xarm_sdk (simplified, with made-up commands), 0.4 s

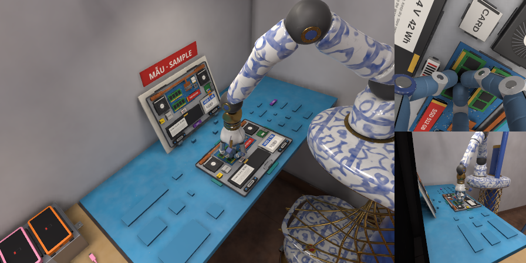R 422 254 24, -1 1 -100, 100 -1 -1, 4, tips 0 -12 143, 8 5 143, -7 5 143. Base. Camera 4 794 775, 56 -50 -67, -74 -67 -12
arm.set_servo_cartesian([422.0, 254.2, 24.3, -179.7, -0.4, 89.6])
arm.set_gripper_position(25)
arm.move_thumb(0.0, -12.0, 143.0)
arm.move_index(8.1, 4.8, 143.1)
arm.move_middle(-7.3, 4.8, 143.0)
base.move(0.0, 0.0, 0.0)

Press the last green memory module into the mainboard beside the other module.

arm.set_servo_cartesian([425.8, 254.4, 28.6, -180.1, -0.3, 89.5])
arm.set_gripper_position(50)
arm.move_thumb(0.0, -14.4, 145.5)
arm.move_index(11.4, 6.3, 144.7)
arm.move_middle(-11.1, 6.6, 144.5)
base.move(0.2, 0.1, 0.0)
